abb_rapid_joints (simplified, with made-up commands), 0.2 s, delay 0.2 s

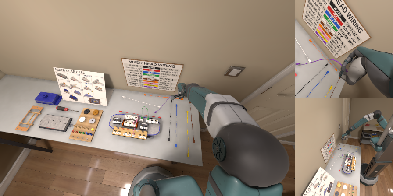R joints -75 42 91 10 -7, 217 632 281, 7 -1 -100, 16 99 0, 0, tips 17 40 107, 19 52 109, 6 45 62. Torso joints 813. Base. Head 82 58. Camera -50 241 931, 7 52 -85, 99 -14 0
MoveAbsJ [-75.1,41.8,91.3,9.8,-7.0], v10, fine, tool0;
g_MoveTo 0.0;
Set_thumb [17.3,40.4,107.0];
Set_index [19.0,51.9,108.6];
Set_middle [6.4,45.2,62.3];
Set_torso [813.3];
Set_base [0.0,0.0,0.0];
Set_head [82.0,58.1];

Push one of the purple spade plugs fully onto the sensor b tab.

MoveAbsJ [-80.6,45.0,76.7,21.3,-7.2], v300, fine, tool0;
Set_thumb [19.6,54.3,98.2];
Set_index [22.3,38.5,99.0];
Set_middle [6.3,45.2,61.9];
Set_base [-0.1,0.0,0.0];
